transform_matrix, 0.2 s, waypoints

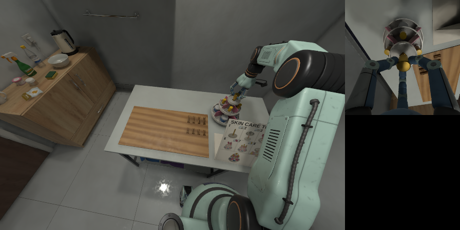R 609 -117 1022, 0 -1 -100, -67 74 0, 25, tips 0 -18 146, 19 12 146, -18 11 146. Base. Camera 39 220 1559, 55 8 -83, 14 -99 0
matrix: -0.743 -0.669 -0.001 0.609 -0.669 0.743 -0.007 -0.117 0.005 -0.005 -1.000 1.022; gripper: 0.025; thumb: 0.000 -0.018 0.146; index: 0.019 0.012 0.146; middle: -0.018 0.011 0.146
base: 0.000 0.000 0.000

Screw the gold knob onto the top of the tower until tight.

matrix: -0.742 -0.670 -0.009 0.609 -0.670 0.742 -0.002 -0.117 0.008 0.004 -1.000 1.016; gripper: 0.011; thumb: 0.000 -0.006 0.141; index: 0.002 0.004 0.137; middle: -0.002 0.003 0.138
